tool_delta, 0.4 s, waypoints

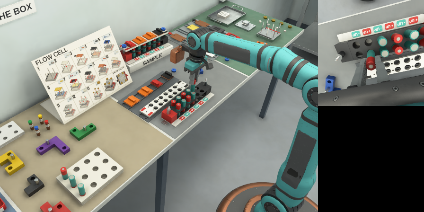R 191 919 1173, 0 100 0, -67 0 -74, 20. Camera 1030, 2 68 73, 100 -3 0

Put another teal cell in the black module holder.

R500500520500500500492
